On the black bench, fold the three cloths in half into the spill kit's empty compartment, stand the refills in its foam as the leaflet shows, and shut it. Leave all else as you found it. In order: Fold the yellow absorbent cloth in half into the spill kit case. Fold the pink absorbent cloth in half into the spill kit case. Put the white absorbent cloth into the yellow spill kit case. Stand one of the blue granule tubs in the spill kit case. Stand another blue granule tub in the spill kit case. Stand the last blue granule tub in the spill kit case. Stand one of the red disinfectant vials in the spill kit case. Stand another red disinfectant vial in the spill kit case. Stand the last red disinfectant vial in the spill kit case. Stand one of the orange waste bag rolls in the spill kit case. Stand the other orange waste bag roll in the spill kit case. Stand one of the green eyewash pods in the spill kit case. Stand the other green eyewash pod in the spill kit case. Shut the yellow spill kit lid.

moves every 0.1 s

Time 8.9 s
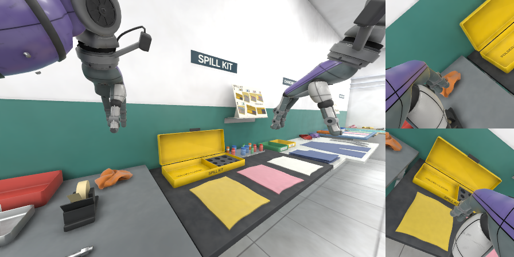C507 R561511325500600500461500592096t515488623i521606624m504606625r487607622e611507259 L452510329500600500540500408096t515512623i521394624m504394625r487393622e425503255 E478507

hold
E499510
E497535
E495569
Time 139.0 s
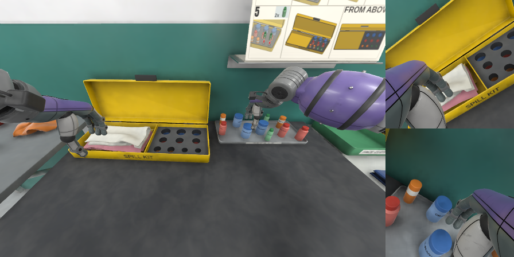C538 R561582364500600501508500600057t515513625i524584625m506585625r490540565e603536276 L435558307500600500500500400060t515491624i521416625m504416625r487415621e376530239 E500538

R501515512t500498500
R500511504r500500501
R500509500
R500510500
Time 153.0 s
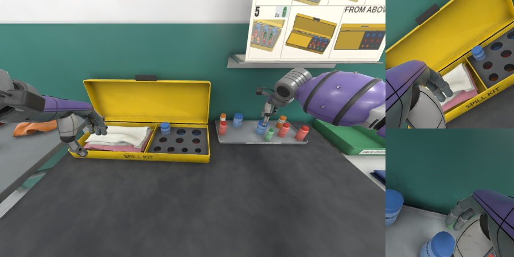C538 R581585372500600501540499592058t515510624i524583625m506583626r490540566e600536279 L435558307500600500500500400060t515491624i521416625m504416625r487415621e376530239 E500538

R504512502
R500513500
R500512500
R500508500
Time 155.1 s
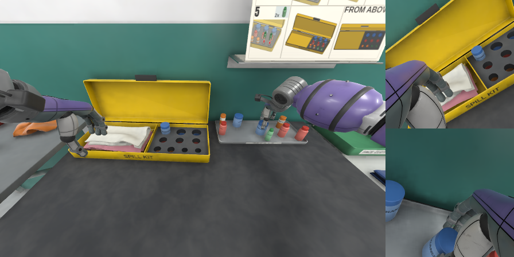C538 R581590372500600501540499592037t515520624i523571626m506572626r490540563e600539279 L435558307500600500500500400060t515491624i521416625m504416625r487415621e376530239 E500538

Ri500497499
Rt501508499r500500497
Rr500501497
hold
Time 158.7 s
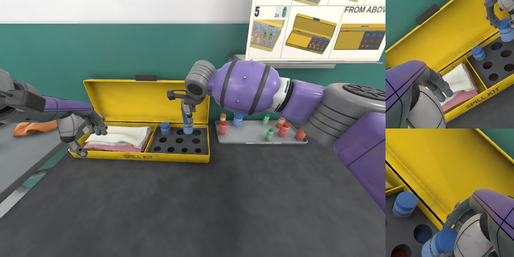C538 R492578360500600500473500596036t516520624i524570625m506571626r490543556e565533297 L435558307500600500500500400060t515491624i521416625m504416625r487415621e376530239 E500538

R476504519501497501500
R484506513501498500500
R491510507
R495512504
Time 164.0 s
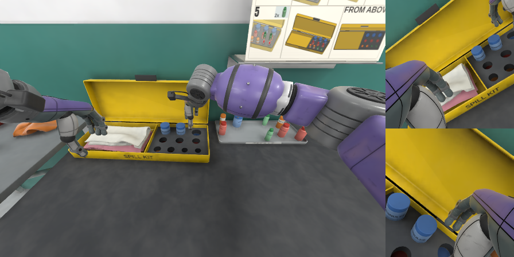C538 R496578358493600501489498599055t515512624i524582625m506582625r490541566e568534296 L435558307500600500500500400060t515491624i521416625m504416625r487415621e376530239 E500538

R530496490500512504500
R535499496500513505500
R538501499500514505500
R538501500501514505500
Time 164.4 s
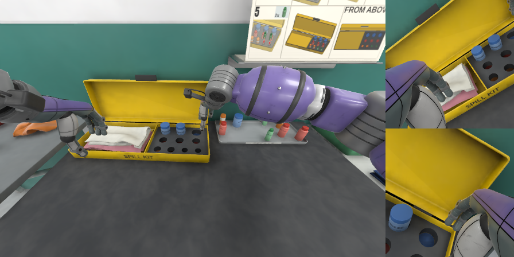C538 R510577355486599503508498600055t515512624i524582625m506582625r490541566e581535291 L435558307500600500500500400060t515491624i521416625m504416625r487415621e376530239 E500538

R538501499501514505500
R538501499501513505500
R538501499501514505500
R537501499501514504500
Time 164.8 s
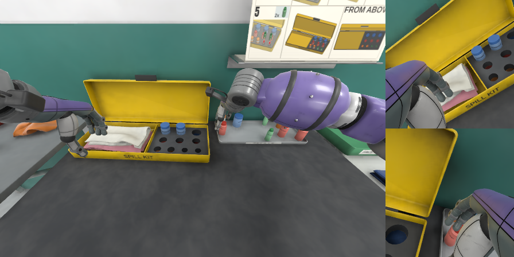C538 R526578355480598509529497596055t515512624i524582625m506582625r490541566e592536285 L435558307500600500500500400060t515491624i521416625m504416625r487415621e376530239 E500538

R537501499500514504500
R536501501501513505500
R530503509502513505500
R521505518502513504500
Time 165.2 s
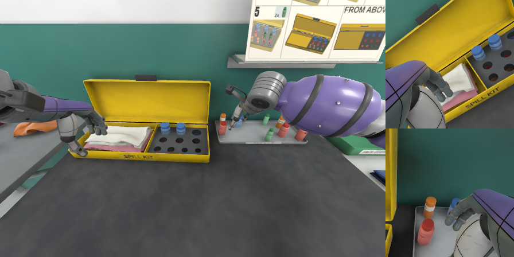C538 R541578357475596515548498588055t515512624i524582625m506582625r490541566e599538279 L435558307500600500500500400060t515491624i521416625m504416625r487415621e376530239 E500538

R517506523502513503500e495502504
R517506524503512503500e494501505
R518505524504513503500
R518506523503513503500
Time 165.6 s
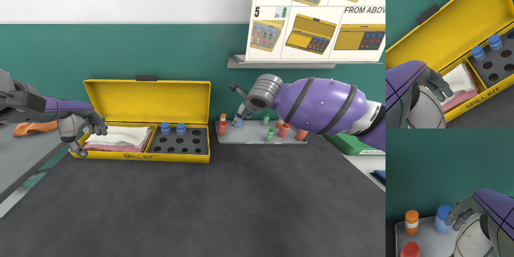C538 R549581367474594524564498577055t515512624i524582625m506582625r490541566e597539281 L435559307500600500500500400060t515491624i521416625m504416625r487415621e376530239 E500538

R517506523503513504500
R516505522503512503500
R512504520502507502500
R507503518
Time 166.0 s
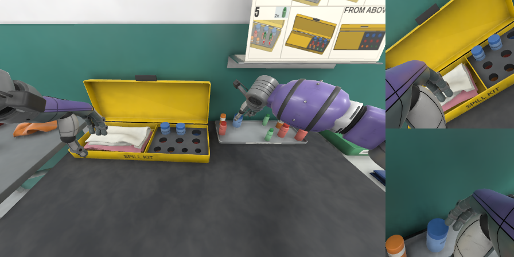C538 R555583377474592531575499566055t515512624i524582625m506582625r490541566e593541284 L435559307500600500500500400060t515491624i521416625m504416625r487415621e376530239 E500538

R503503516
R503503516
R503503516
R503503515
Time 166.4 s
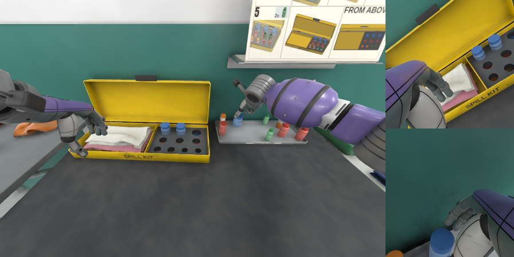C538 R556584384474592531575499566055t515512624i524582625m506582625r490541566e588542287 L435559307500600500500500400060t515491624i521416625m504416625r487415621e376530239 E500538

R502502509
hold
R500500500501501500500
hold
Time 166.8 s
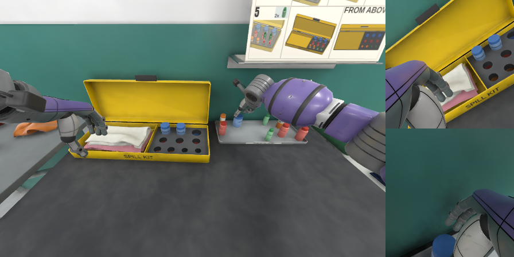C538 R557585387474591531575499566055t515512624i524582625m506582625r490541566e586542288 L435559307500600500500500400060t515491624i521416625m504416625r487415621e376530239 E500538

hold
R500506501
R500512501
R500514501
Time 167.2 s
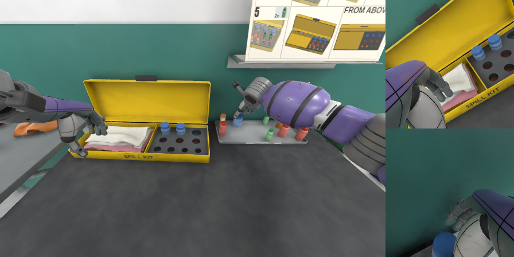C538 R557587387474591531575499566055t515512624i524582625m506582625r490541566e586543288 L435559307500600500500500400060t515491624i521416625m504416625r487415621e376530239 E500538

R501512502
R500508501
hold
hold
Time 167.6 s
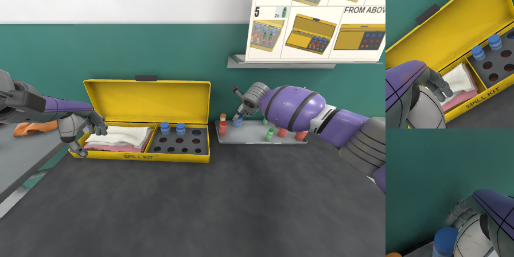C538 R557591387474591532575499566055t515512624i524582625m506582625r490541566e585545288 L435559307500600500500500400060t515491624i521416625m504416625r487415621e376530239 E500538

hold
Rt500506500i500495500m500495500
hold
Rt500505500i500495500m500495500
Rt500504500i500495500m500495500
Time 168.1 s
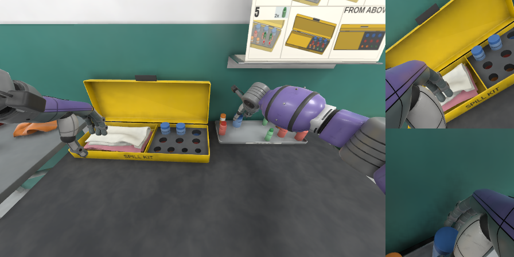C538 R557591387474591532575499566044t515518624i524576625m506576625r490541566e585545288 L435559307500600500500500400060t515491624i521416625m504416625r487415621e376530239 E500538

Rt500504500i500495500m500495500
Rt500504500i500495500m500495500
Rt500499500i500495500m500499500
Rt500501499i499500500m500499499
Rt500507499i499499500m500497499r500500499
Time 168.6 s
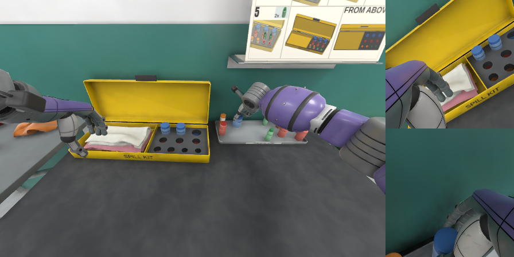C538 R557591387474591532575499566039t515518624i524571625m506573625r490541566e585545288 L435559307500600500500500400060t515491624i521416625m504416625r487415621e376530239 E500538

Rt500511498i499498499m500495498r500500497
Rt500509499m500496499
Rt500509499i500496499m500495499r500500497
Rr500500497
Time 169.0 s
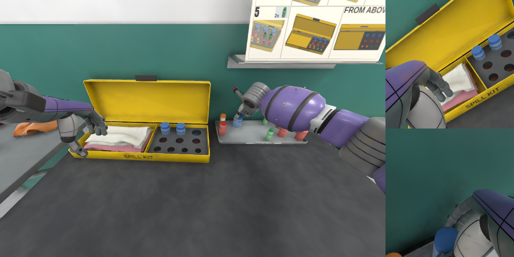C538 R557591387474591532575499566037t515521624i524572625m506573625r490541562e585545288 L435559307500600500500500400060t515491624i521416625m504416625r487415621e376530239 E500538

Rr500500497
Rm500494499r500500497
Rt501509498r500501497
hold
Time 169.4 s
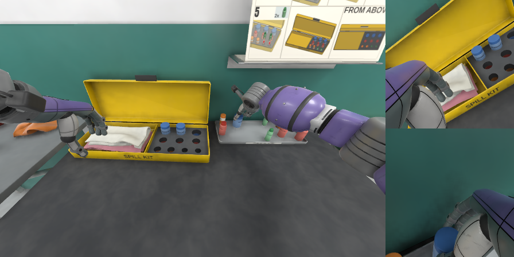C538 R557591387474591532575499566037t515521624i524572625m507572626r490541558e585545288 L435559307500600500500500400060t515491624i521416625m504416625r487415621e376530239 E500538

R500497500t501510498r500501498
R500493499
R500490499
R500490498r500501499
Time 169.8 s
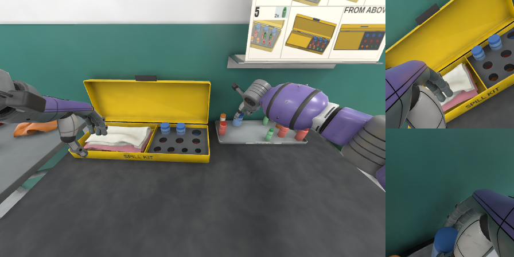C538 R557588387474591532575499566036t516521624i524572625m507572626r490542557e586544288 L435559307500600500500500400060t515491624i521416625m504416625r487415621e376530239 E500538

R500490491500499500500
R499491479500497500500
R498492470500495500500
R499493466500495500500
